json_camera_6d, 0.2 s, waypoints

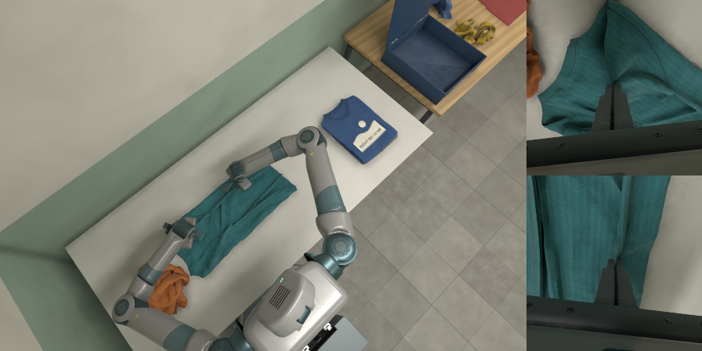R -123 51 1658, -6 28 96, -67 -72 17, 3. L -328 288 1552, -5 29 96, 12 -95 29, 2. Base. Camera 2425, -1 -35 -94
{"right": {"position": [-0.123, 0.051, 1.658], "rotation": [-0.740, 0.631, -0.233, -0.670, -0.724, 0.166], "gripper": 0.003}, "left": {"position": [-0.328, 0.288, 1.552], "rotation": [-0.992, -0.124, -0.011, 0.115, -0.949, 0.293], "gripper": 0.002}, "base": [0.000, 0.000, 0.000]}

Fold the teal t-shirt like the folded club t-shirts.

{"right": {"position": [-0.112, 0.062, 1.650], "rotation": [-0.739, 0.632, -0.231, -0.662, -0.745, 0.080], "gripper": 0.000}, "left": {"position": [-0.309, 0.300, 1.540], "rotation": [-0.985, -0.162, -0.054, 0.143, -0.956, 0.254], "gripper": 0.000}, "base": [0.000, 0.000, 0.000]}
